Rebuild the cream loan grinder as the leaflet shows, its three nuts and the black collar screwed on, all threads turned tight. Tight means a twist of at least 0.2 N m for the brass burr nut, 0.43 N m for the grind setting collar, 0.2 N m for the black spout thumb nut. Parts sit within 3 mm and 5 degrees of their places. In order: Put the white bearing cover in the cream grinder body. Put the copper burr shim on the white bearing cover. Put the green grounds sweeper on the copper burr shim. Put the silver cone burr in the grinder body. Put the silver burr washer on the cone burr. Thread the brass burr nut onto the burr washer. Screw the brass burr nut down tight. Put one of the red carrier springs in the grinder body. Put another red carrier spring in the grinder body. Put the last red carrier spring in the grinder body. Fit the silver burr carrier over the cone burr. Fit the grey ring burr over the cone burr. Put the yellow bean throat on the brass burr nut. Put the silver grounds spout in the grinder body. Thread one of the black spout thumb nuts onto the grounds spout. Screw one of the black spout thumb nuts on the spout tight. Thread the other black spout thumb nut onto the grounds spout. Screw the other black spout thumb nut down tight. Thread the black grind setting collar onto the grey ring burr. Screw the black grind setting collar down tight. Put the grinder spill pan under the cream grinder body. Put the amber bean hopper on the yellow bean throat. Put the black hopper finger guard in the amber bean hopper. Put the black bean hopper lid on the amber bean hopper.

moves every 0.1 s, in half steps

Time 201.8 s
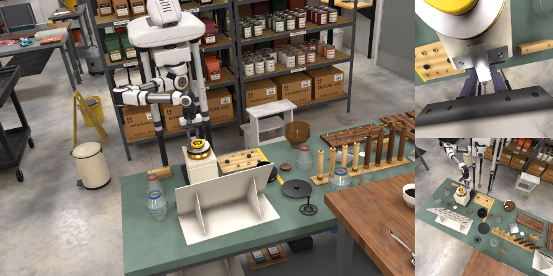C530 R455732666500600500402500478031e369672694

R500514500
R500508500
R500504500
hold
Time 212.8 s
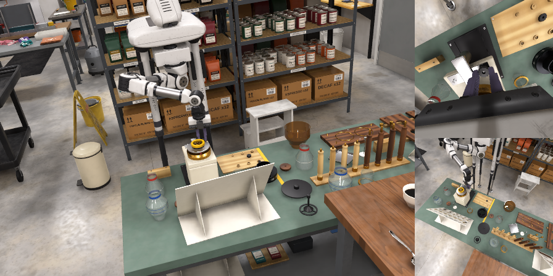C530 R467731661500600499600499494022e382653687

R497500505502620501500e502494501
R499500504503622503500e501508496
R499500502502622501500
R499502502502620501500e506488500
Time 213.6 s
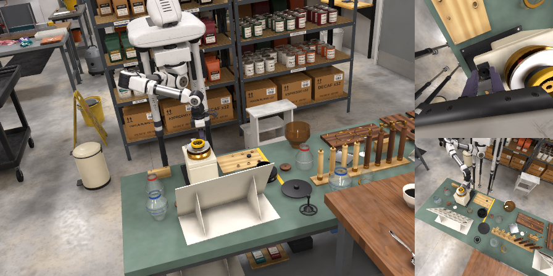C530 R466731661500600500509500400032e383649688

R500498500500492500500
R500498500500450500500
R500498500500406500500
R500498500502384499500
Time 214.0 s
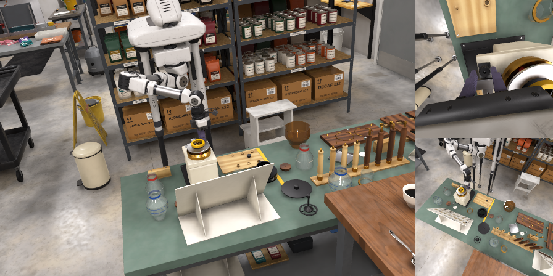C530 R466731661500600500542500409031e382651687

R500500500499380498500
R500500500499378498500e490536495
R500500500499378498500
R502500499499378498500
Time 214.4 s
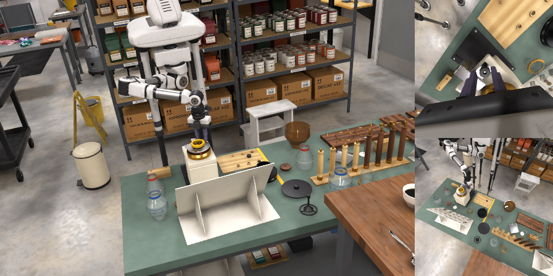C530 R466731661500600500597500475031e380658686

R500500500500378500500
R500500500500378500500
R500500500499378498500
R500500500501380498500
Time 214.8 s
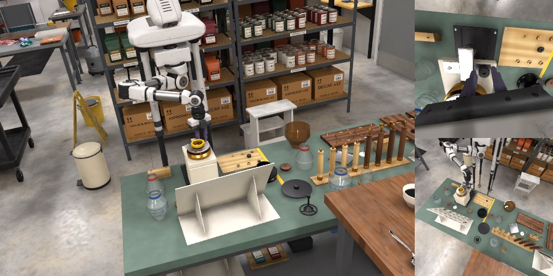C530 R466731661500600500580500559031e379663686

R500500500500380500500
R502500499500378500500
R500500500500378500500e497526497
R500500500501378498500
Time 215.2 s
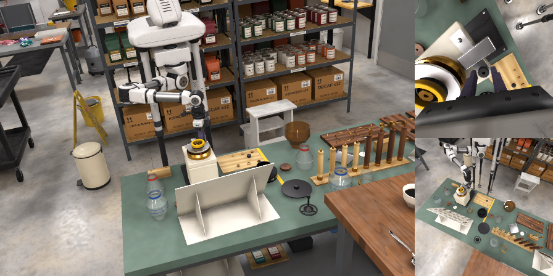C530 R466731661500600500505500600031e379667685

R500500500501378498500
R500500500499380498500
R500502500500380500500
R500500500500378500500
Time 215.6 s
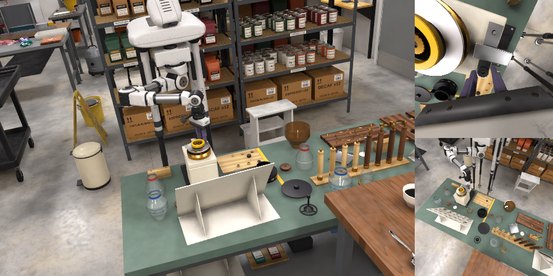C530 R466731661500600500426500568031e379671685

R500500500500378500500
R500500500499378498500
R500500500501380498500
R500500500502380499500
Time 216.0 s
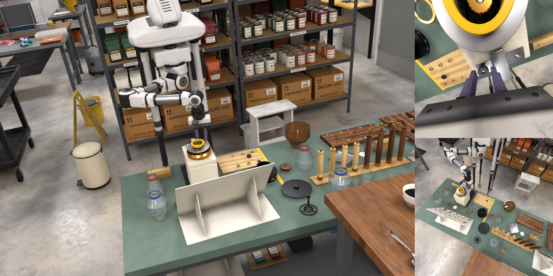C530 R466731661500600500401500486031e378673685

R500500500500378500500
R500502500499378498500e501520498
R500504500499386498469
R500502500500428500500
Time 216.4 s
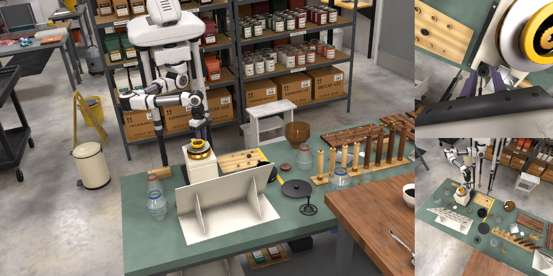C530 R466731661500600500447500415031e378677684

R500502500
R500500500500496500500
R500500500
hold
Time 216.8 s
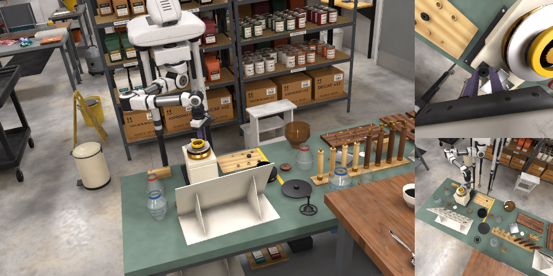C530 R466731661500600500458500409023e378677684

hold
hold
R500494500500550500500
R500494500501598502500
R500494500501620502500
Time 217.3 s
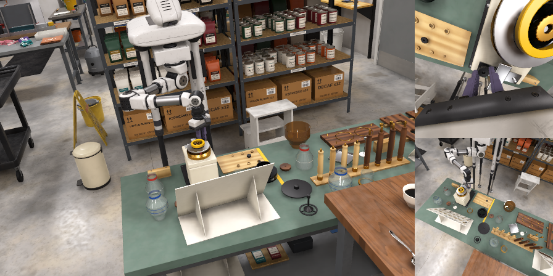C530 R466731661500600501422500437023e379676684

R500494500499620502500
R500494500498622501500
R500496500498622501500e497490503
R498496501498622501500
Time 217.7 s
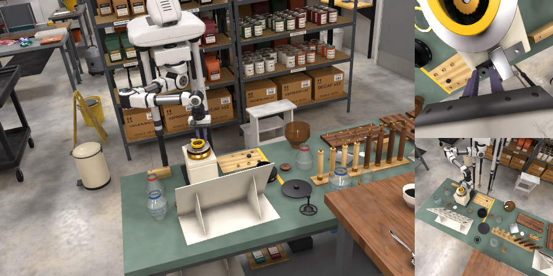C530 R467731661500600500402500520023e379673684

R498496499501620502500
R498496499501620502500e500490500
R498496499501622502500
R498496501501622502500
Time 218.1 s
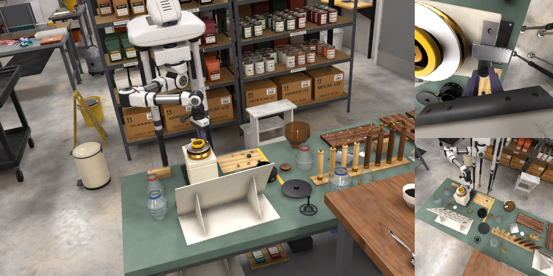C530 R467731661501600500453500588022e378672685

R498496501501622502500
R496496501501622504500
R496496501501622504500
R497496503501620504500e502486499
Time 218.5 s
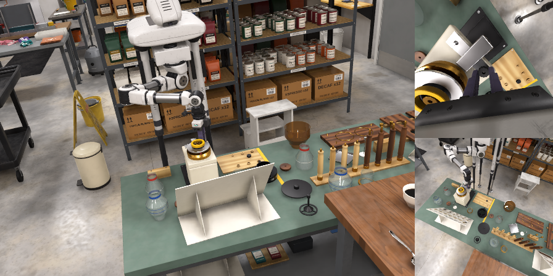C530 R467731661501600500539500592022e379668685

R497496503501620502500
R497496503501622502500
R497496503501622502500
R497496503501622504500
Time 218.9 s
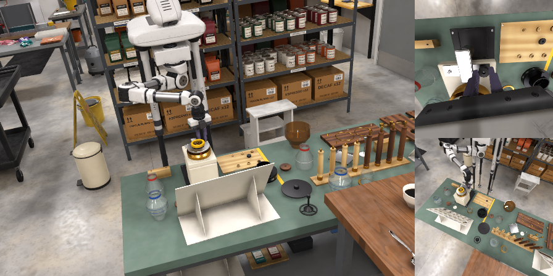C530 R467731661501600499596499528022e379665685

R497496503501620504500
R497496503501620502500e504482501
R497496503501622502500
R497496503501622502500
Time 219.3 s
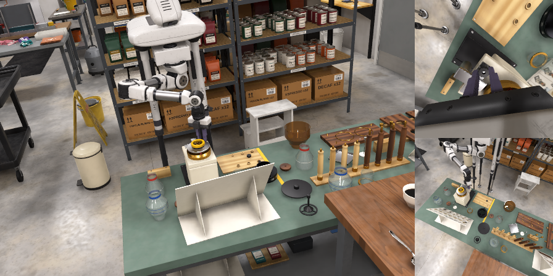C530 R467731661501600499583499444022e379661686

R497496503502622501500
R499496502502622501500
R499498502501612504510
R499498502501572504509
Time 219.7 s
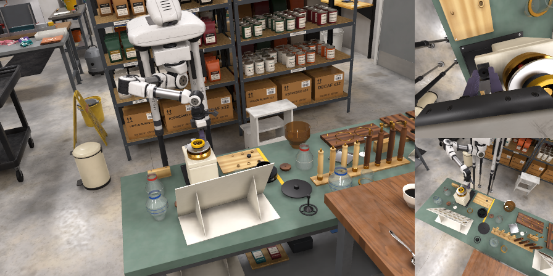C530 R467731661500600499515499401022e381655686

hold
hold
R498498501502492499500e496510499
R500498500502452499500e493520498
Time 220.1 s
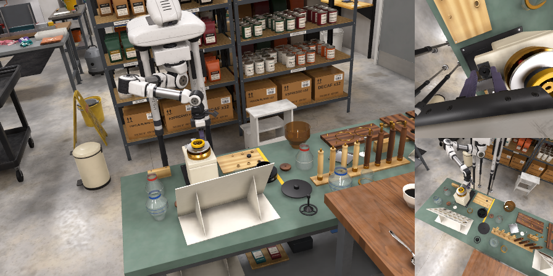C530 R466731661500600500516500401031e381655686

R500496500500406500500
R500496500499382498500
R500498500499378498500
R500500500499380498500
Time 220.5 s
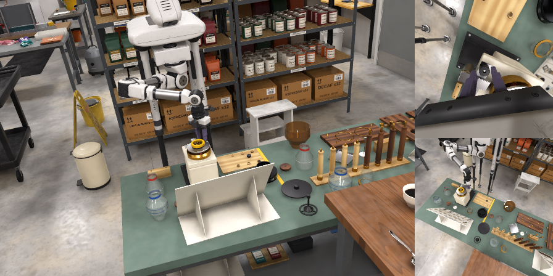C530 R466730661500600500584500446031e380659686

R500502500500378500500
R500500500500378500500
R500500500499378498500e497524497
R500500500501380498500
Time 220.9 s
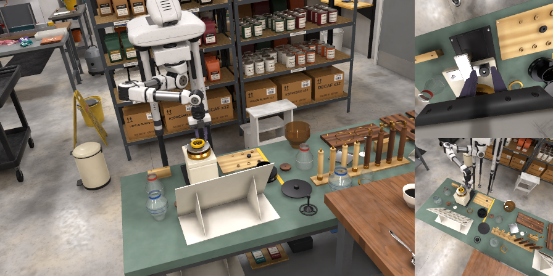C530 R466730661500600500595500531031e379664685

R500500500500380500500
R500500500500378500500
R500500500499378498500
R500500500501378498500e498522499
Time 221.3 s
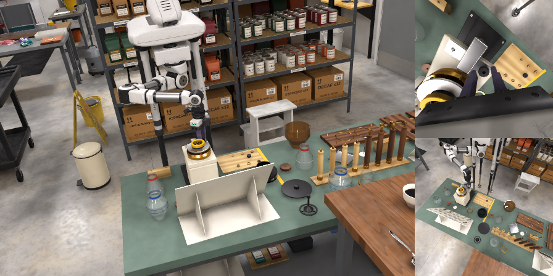C530 R466730661500600500537500593031e379667685

R500500500501378498500
R502500499499380498500
R500500500500380500500
R500500500500378500500
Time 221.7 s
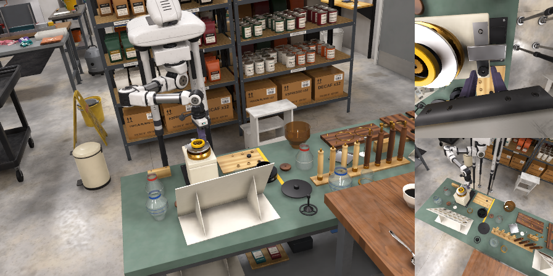C530 R466730661500600500451500587031e379670684

R500500500499378498500
R500500500499378498500
R500500500500380500500e499518498
R500500500500380500500
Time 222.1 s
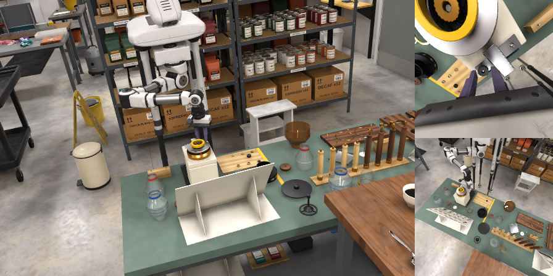C530 R466730661500600500402500518031e379673684

R500500500502378499500
R500500500502378499500
R500500500499378498500
R500502500499378498500
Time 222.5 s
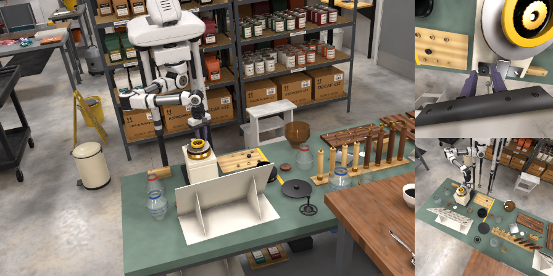C530 R466730661500600500424500435031e379675684

R500502500500388500469
R500502500500428500500
R500502500500472500500
hold
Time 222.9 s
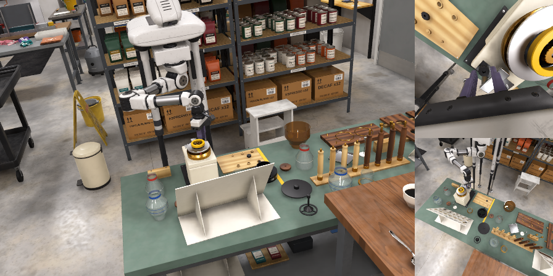C530 R466731661500600500459500409024e379676684

hold
hold
hold
hold
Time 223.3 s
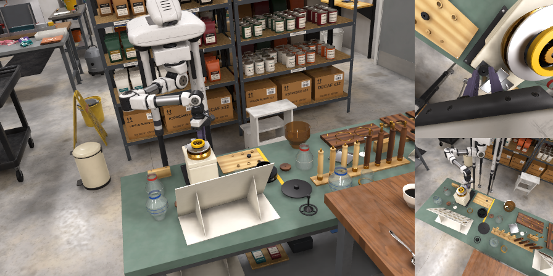C530 R466731661500600500458500409022e379676684

R500500500500550500500e500504500
R500500500500598500500
R500500500500620500500
R500500500501620502500
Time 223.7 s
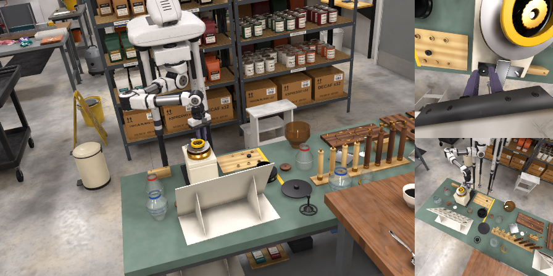C530 R466731661500600500411500455022e378676684

R500500500501622502500
R500500500501622502500
R498500499499622502500e498494501
R498500499499622502500
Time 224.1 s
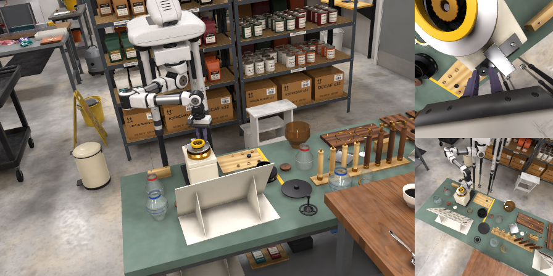C530 R467731661500600500409500540022e379674684

R498500499499622502500
R498500499501622502500
R496500501501620502500
R496500501501620502500
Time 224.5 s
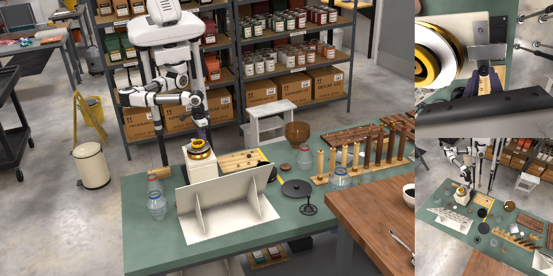C530 R467731661501600500473500596022e379671684

R496500501501622502500
R496500501501622502500e502490499
R499500502501622502500
R501500502501622502500
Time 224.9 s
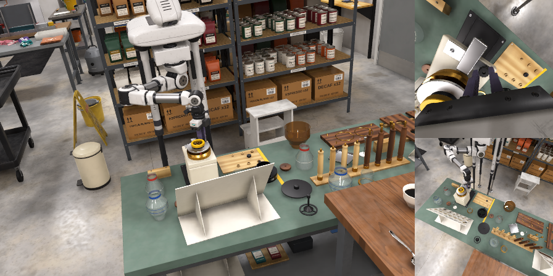C530 R466731661501600500558500582022e378669685

R500500500501622502500
R500500500501620502500
R498500501501620502500e502486501
R498500501501622502500
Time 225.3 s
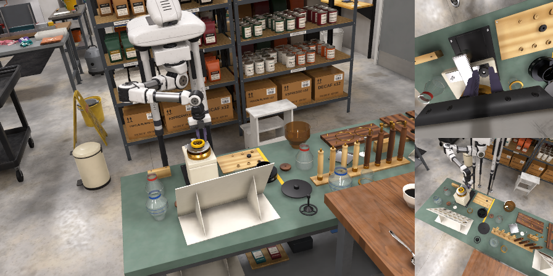C530 R467731661501600500600499508022e379665685

R498500501501622502500
R498500501499622504500
R498500499501622504500e504480501
R496500501501622502500
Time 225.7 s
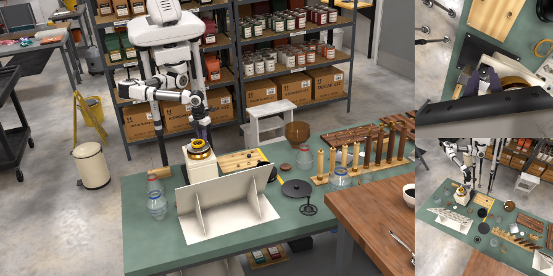C530 R467731661501600500569500427022e380661685

R496500501501622502500
R496500501501614504510
R496500501501572504509
R496500501501528502500e500500500
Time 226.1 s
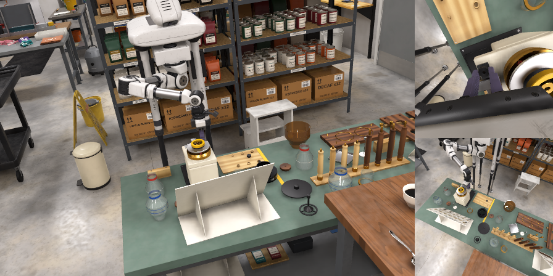C530 R467731661500600500511500401022e381656686

hold
hold
hold
R500500500500492500500
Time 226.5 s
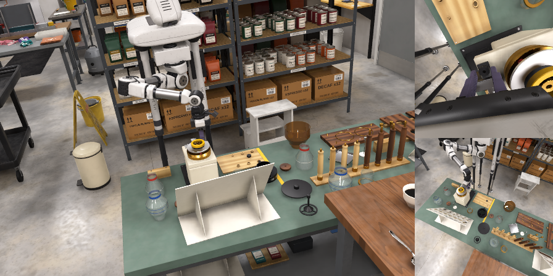C530 R466731661500600500510500401031e380657686

R500498500500454500500
R500496500500414500500
R500496500500394500500
R500498500499390498500
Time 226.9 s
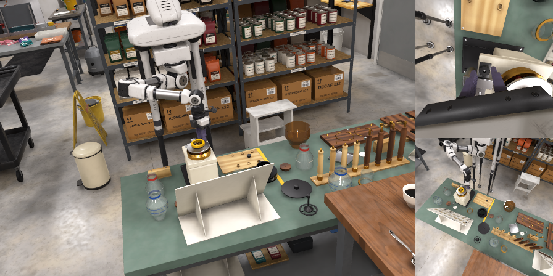C530 R466730661500600500565500424031e380659686

R500500500499390498500
R500500500500390500500e496524495
R500500500500390500500
R502500499502390499500
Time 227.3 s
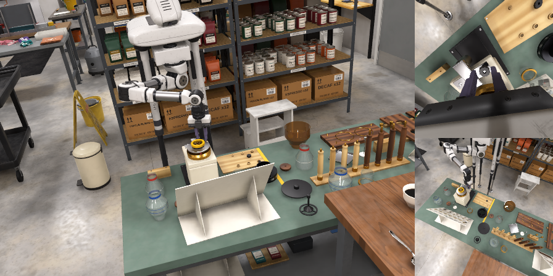C530 R466730661500600500600500495031e379664685

R500500500500390500500
R500500500499390498500
R500500500501390498500
R500500500501390498500
